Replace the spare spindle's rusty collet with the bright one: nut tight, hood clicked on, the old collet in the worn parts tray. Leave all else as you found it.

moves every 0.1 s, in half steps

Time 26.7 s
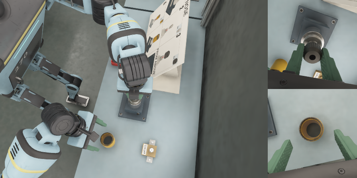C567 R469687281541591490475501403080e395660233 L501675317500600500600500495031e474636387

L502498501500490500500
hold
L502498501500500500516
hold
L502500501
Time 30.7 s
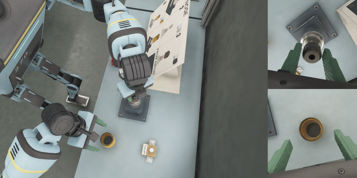C567 R469687281541591490475501403080e395660233 L501675317500600500587500550033e475633388

L500500500500500500460
hold
hold
L502500501500472500500
L502500501500426500500
L502500501500398500500
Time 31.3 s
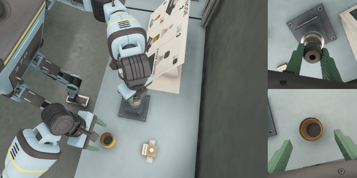C567 R469687281541591490475501403080e395660233 L501675317500600500572500569031e474633388

L502500501499390502500
L500500500499388502500
L500500500499388502500
L501500498499390502500
L501500498499388502500
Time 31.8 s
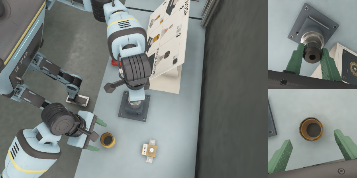C567 R469687281541591490475501403080e395660233 L501675317500600500478500598031e474633388

L501500498500388500500
L501500498500390500500e500508496
L501500498500390500500
L501500498500388500500
L501500496499388502500
